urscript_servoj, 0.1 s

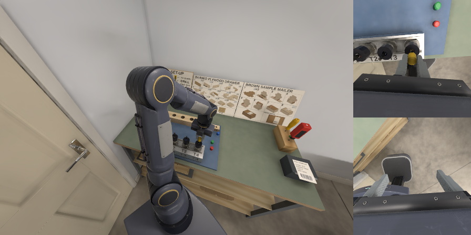R joints 9 4 14 94 -21 85 8, 391 -279 1197, 0 0 -100, 0 -100 0, 110. L joints -12 10 -25 116 -20 52 25, 365 305 1031, 0 0 -100, 43 -90 0, 20. Torso joints 581. Base. Head 54 45. Camera 20 66 1598, 42 57 -71, 80 -59 0
servoj([0.1489, 0.0651, 0.2415, 1.6369, -0.3643, 1.4823, 0.1329]) # right
rq_move(0) # right
servoj([-0.2099, 0.1807, -0.4336, 2.0303, -0.3409, 0.9006, 0.4375]) # left
rq_move(209) # left
set_torso([0.581])
set_base([0.000, 0.000, 0.0000])
set_head([0.9344, 0.7840])

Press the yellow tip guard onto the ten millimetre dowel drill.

servoj([-0.1979, 0.2024, -0.4370, 2.0434, -0.3378, 0.8625, 0.4318]) # left
rq_move(254) # left
set_base([0.000, 0.000, -0.0002])
set_head([0.9323, 0.7833])
